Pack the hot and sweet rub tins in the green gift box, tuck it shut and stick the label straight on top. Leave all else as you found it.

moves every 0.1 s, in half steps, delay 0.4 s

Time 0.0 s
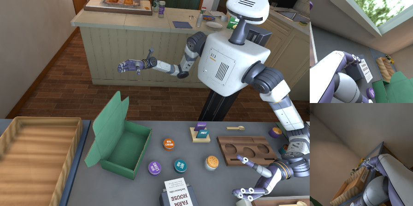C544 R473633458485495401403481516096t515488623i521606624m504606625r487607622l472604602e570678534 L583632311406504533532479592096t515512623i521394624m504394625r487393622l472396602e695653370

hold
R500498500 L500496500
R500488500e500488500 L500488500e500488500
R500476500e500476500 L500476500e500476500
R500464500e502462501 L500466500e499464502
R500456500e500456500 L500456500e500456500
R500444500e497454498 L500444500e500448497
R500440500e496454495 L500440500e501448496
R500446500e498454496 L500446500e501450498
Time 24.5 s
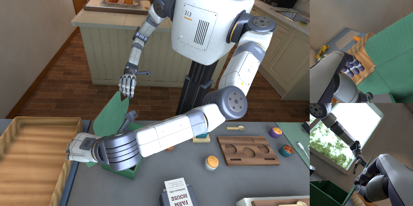C544 R481631400503547412502412453000t514539623i521548625m504550625r488551622l472553609e485614533 L456623322484597519594521473048t515485625i521423625m504422626r488422622l472422609e557580341

Lt500495500i500505500m500506500r500505500l500505500
Lt500495500i500505500m500506500r500505500l500505500
Lt500495500i500505500m500506500r500505500l500505500
Lt500495500i500505500m500506500r500505500l500505500
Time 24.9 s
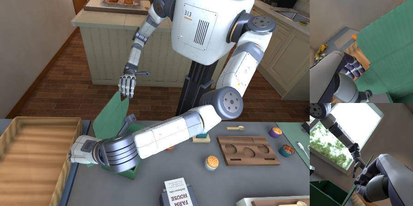C544 R481630400503547412502412453000t514539623i521548625m504550625r488551622l472553609e485613533 L456626323484597519594521473036t515481625i521429625m504430626r488429622l472428609e556581343

Ri500501500 Lt500495500i500505500m500506500r500505500l501505500
Lt499495500i500505500m500506500r500505500l501505500
Lt499494500i500506500m500506500r500505500l500505500
Lt500494500i500506500m500506500r500505500l500505500
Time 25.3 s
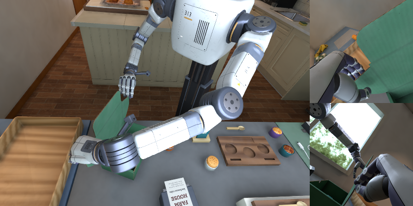C544 R481631400503547412502412453000t514539623i521549625m504550625r488551622l472553609e485613533 L456626323484597519594521473023t516475625i521435625m504438626r488435622l472434609e556581343

Lt500494500i500506500m500506500r500505500l500505500
Lt500494500i500506500r500505500l500505500
Lt500494500i500506500r500505500l500505500
Rt501503499 Lr500504500
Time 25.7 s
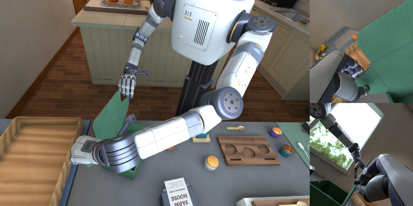C544 R481631400503547412502412453000t514539623i521548625m504550625r488551622l472553609e485613533 L456626323484597519594521473009t515468625i521442626m504445626r488442622l472441609e556581343

Ri500502500 Lt501486495i499507497m501506497r500507500l500505500
Lt503473487i499514493m501510495r501507498
Lt505463480i498519490m501512493r501506497
Lt505465480r501506497
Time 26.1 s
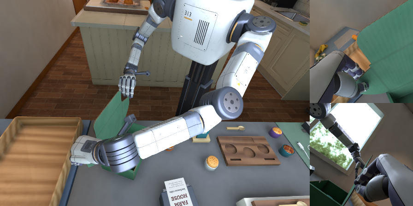C544 R481631400503547412502412453000t514539623i521548625m504550625r488551622l472553609e485613533 L456626323484597519594521473001t515464625i521448626m503448626r487447622l472447609e556581343

Lt504464481i497520490m503512494r501505498
Lr501504498
Lr501504498
hold
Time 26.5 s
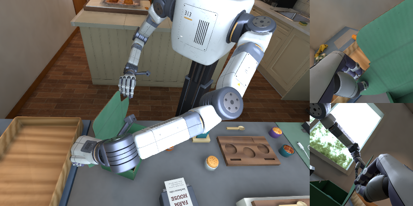C544 R481631400503547412502412453000t514539623i521548625m504550625r488551622l472553609e485613533 L456627323484597519594521473000t516461624i522449625m502450625r487451622l472451609e556581343

hold
R496500490
R494500481 Le505496496
R500500479 L504500499500488500500
R511502485 L509500498500474500500
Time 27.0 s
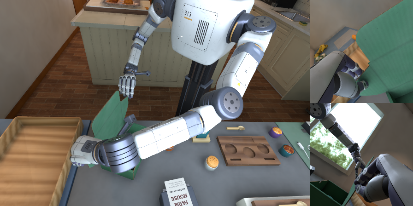C544 R481631400503547412502412453000t514539623i521548625m504550625r488551622l472553609e485613533 L456627323484597519594521473000t515461624i521449625m502451626r488451621l472451609e556581343

R521500487i501502500 L514500501500462500500
R525498486 L515500502500458500500
R524498485500502500500 L514500504501458502500
R521500482500506500500m500501500 L512500505501458502500t504465481m503513492
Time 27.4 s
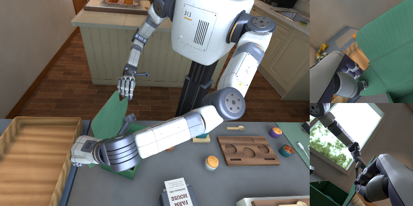C544 R481631397503547412502412453000t514539623i521548625m504549625r488551622l472553609e484615530 L456627322483597518596520479000t515461624i521449625m502451626r488451621l472451609e561583340

R521502479502508499500 L512500508501458502500
R521502476502510499500 L514498509500458500500e539498487
R519502473500512500500 L512500511500458500500i498521489m499512493e527500492
R515502471500512500500 L511500512500458500500
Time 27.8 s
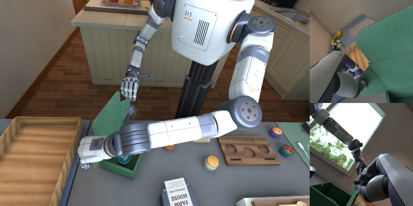C544 R485630394501547412501412453000t514539623i522548625m504547624r488551622l472553609e488619528 L459627322479597513598521506000t515461624i521449625m503450626r488451622l472451609e572585336

R509502471500512500500i500502500 L511502512502458499500
R506502471502512499500 L509502513502456499500t501466481i497523488m497511494r500501500
R506502471502512499500 L509500513500456500500
R506502471500512500500 L509500513500458500500
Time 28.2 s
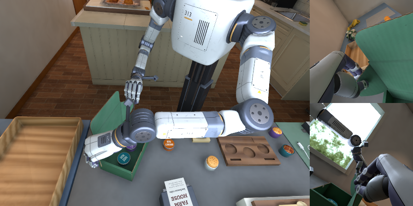C544 R489630390495547412497411454000t514539623i522548625m504547623r488551622l472553609e498624525 L461626323476597506592521533000t517461624i522448626m508451625r488454620l472451609e578586335

R505502472500512500500 L508500512500458500500
R503502473501510502500 L508500512500456500500
R500502473502510499500 L506500513500456500500
R497502476500512500500 L506500513499456498500
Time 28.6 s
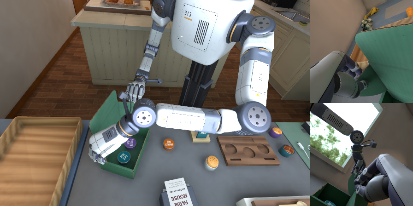C544 R490630385488547412493412454000t514539623i521548625m504548624r488551622l472553609e507628519 L463626325475597499579521557000t516460624i521447626m502451625r488453621l472451609e579591337

R494500476500512500500 L505500514499458498500e465512520
R496500477500510500500 L506500513500456500500e463510522
R497502476500508500500 L508502512503458503500
R499506477 L511504509504462507500
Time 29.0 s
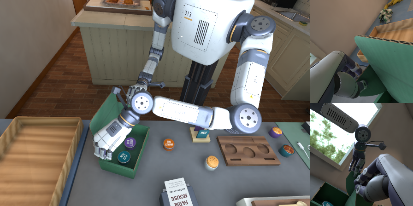C544 R490631380482547414490412454000t514539623i521548625m504549624r488551622l472553609e516631513 L465626327475597493560521577000t516460624i521448626m502451625r488453621l472451609e575595341

R510512481 L521512500507476517500t502466482m503512493
R519518486 L532518494511492530500
R528526489 L541524486512504538500
R528528489 L541528486513508539500m500511493r501503499
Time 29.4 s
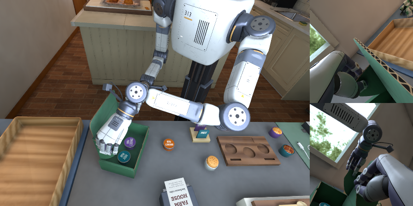C544 R490631375477547415488412455000t514539623i521548625m504549624r488551622l472553609e522633507 L466627329476596487537521590000t516460624i521448626m502451625r488453621l472451609e570598345

R523530490 L536532484510508539500
R519530491 L532536485512508540500e592526507
R516532494 L531540486512508540500
R516534494 L529542488512508540500
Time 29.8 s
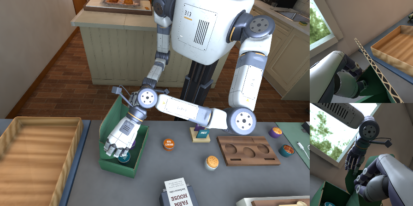C544 R494635373477547415488412455000t514539623i521548625m504549624r488551622l472553609e526633505 L472629327456589493531522593000t516460624i521448626m505451625r488453621l472451609e584604345

R515534492 L526544488509506540500
R512534492 L523546487509506540500t501467482m501512494r500503498
R509532495 L519544491509504537500
R506528498 L515540492508504530500
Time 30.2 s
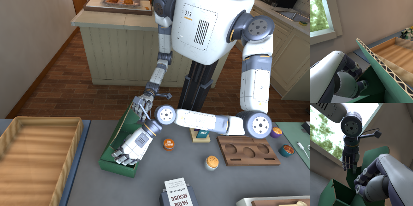C544 R498641372477547415488412455000t514539623i521548625m504549624r488551622l472553609e529633503 L477634325433574502529524593000t516460624i521448626m504450625r488452622l472451609e600609347

R503518497 L509528495506502519500
hold
Rt502516494i499495497m500497499
Rt504528487i498487493m500494497 L499508498
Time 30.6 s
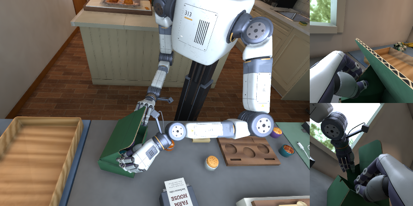C544 R500647371477547415488412455000t514539623i521548625m504548624r488551622l472553609e531633502 L481640324417556508526526593000t516460624i521448626m503451625r488453621l472451609e608617356

Rt506534482i498484491m501492496
Rt507533482
Ri499484491
R497500497 Lt500467482
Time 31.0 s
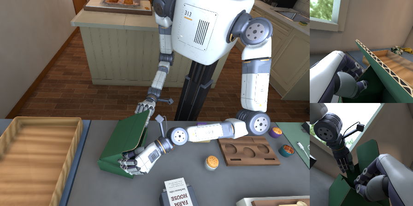C544 R500648371477547415488412455000t513542622i521547624m504548624r488551622l472553609e531633501 L481641323415552509525525593000t516460624i521448626m503451625r487453621l472451609e609619359

Ri498481490
Rm499490494
Rt505526486i499483492m499492495
Rt504518491i498489495m500494497
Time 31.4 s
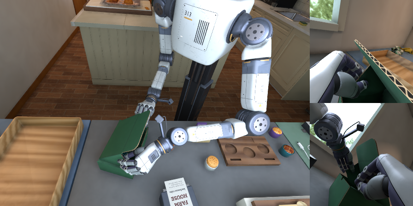C544 R500648371477547415488412455000t513546622i520550625m505550625r488551622l472553609e531633501 L481641323415552509525525593000t516460624i521448626m503451625r487453621l472451609e609619359

Rt503508496i500493497m502498499
R502500509t503504497i501496499m501501500r499504500l499503501
R507500526t501485502i502512503m499515503r499512501l497513503
R504498541502494499500t499465503i501530503m498531502r500529501l499528501 L500506500
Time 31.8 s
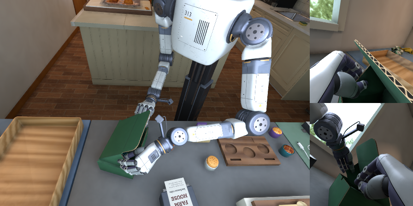C544 R500648371477547415488412455000t512548621i520550625m503549625r488550622l472553609e531633501 L481641323415552509525525593000t516460624i521448626m503451625r487453621l472451609e609619359

R493492543503480497500t500461502i501532501m498533501r500530500l501525500
R471484539505470496500t500473500i499521499m501523498r501521499l501517498
R447474536506466495500i498512497r501510499l502510498
R424466532507464496500i498505498l501507498
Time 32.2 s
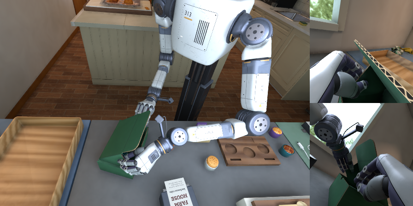C544 R501648375478547415488412454016t514533623i524563628m502564627r487565623l470568612e531632505 L481641323415552509525525593000t516460624i521448626m503451626r487452621l472451609e609619359

R408458522507464496500t501500501m501501500l501504499
R399458506509464495500 Lt499467483i498523488
R402466485513464494500
R409478463516464494500e330400437
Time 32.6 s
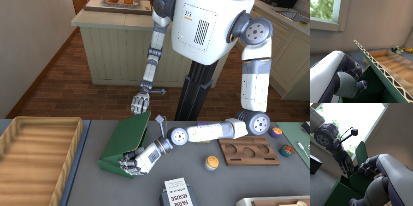C544 R493644382497551414496414450065t514506623i522587626m503587625r488587622l472588609e501629516 L481641323415552509525525593000t515460624i521448626m503451626r487452621l472451609e609619359

R414488442519466494500i499499500m500499500e365412411
R425498427520466496500e398426390
R436504418523468496500
R447508416523468496500
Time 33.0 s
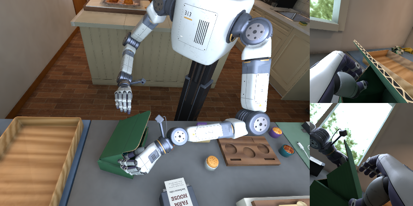C544 R476637381519557420506418443065t515507624i522587626m504587625r488587622l472589609e463611511 L481641323415552509525525593000t515461624i521448626m503451625r487453621l472451609e609619359

R460512421526470496500
R475518432526472496500
R487520445526472499500
R498524459523476499500
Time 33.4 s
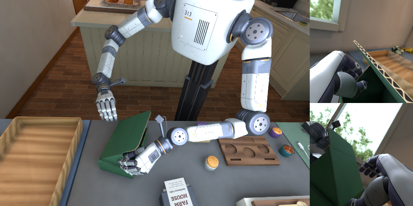C544 R464638367537566435517426435065t515507624i521586626m504586625r488587622l472589609e446598489 L481641323415552509525525593000t515461624i521448626m503451625r487453621l472451609e609619359

R507524472514486501500
R514526480507494499500
R517526485
R512522489500500500500
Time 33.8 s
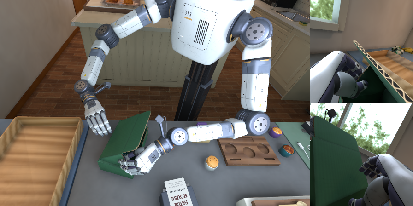C544 R461642357549574454528437428064t515507624i521586626m504586625r488587622l472589609e444590466 L481641323415552509525525593000t515461624i521448626m503451625r487453621l472451609e609619359

R508512493
hold
hold
hold
